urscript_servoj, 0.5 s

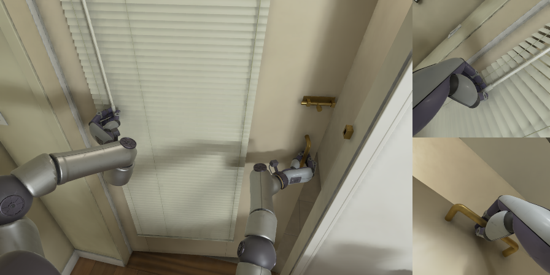R joints -12 74 32 61 -52 14, 868 -212 1002, 100 5 -1, 5 -100 1, 0, tips 16 45 137, 23 56 138, 5 56 138, -12 55 134. L joints -8 15 103 59 -70 25, 578 427 1192, 97 23 0, 23 -97 0, 7, tips 17 -40 136, 23 -62 137, 6 -63 137, -13 -62 134. Camera 39 -173 1776, 66 31 -68, 43 -90 1
servoj([-0.2123, 1.2965, 0.5657, 1.0616, -0.9144, 0.2415]) # right
rq_move(255) # right
set_thumb([0.016, 0.045, 0.137]) # right
set_index([0.023, 0.056, 0.138]) # right
set_middle([0.005, 0.056, 0.138]) # right
set_ring([-0.012, 0.055, 0.134]) # right
servoj([-0.1408, 0.2680, 1.8003, 1.0275, -1.2241, 0.4424]) # left
rq_move(239) # left
set_thumb([0.017, -0.040, 0.136]) # left
set_index([0.023, -0.062, 0.137]) # left
set_middle([0.006, -0.063, 0.137]) # left
set_ring([-0.013, -0.062, 0.134]) # left

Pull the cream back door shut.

servoj([-0.2111, 1.2956, 0.5660, 1.0622, -0.9147, 0.2414]) # right
set_thumb([0.021, 0.076, 0.121]) # right
set_index([0.021, 0.035, 0.128]) # right
set_middle([0.005, 0.045, 0.132]) # right
set_ring([-0.012, 0.052, 0.134]) # right
servoj([0.0175, 0.1159, 1.9568, 0.6510, -0.7986, 0.6926]) # left
rq_move(254) # left
set_thumb([0.019, -0.060, 0.128]) # left
set_index([0.022, -0.051, 0.133]) # left
set_middle([0.005, -0.058, 0.135]) # left
set_ring([-0.013, -0.059, 0.132]) # left
